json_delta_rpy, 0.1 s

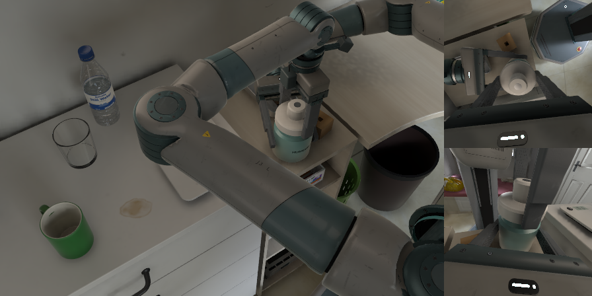R 469 -49 800, -75 57 -34, 61 79 0, 93. L 477 -55 869, 0 0 -100, -92 39 0, 92. Base. Camera 119 554 1661, 43 -43 -79, -73 -68 -2

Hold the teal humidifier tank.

{"right": {"grip": 0.65}, "left": {"position": {"x": 0.0, "y": 0.1, "z": -2.0}, "grip": 0.64}}
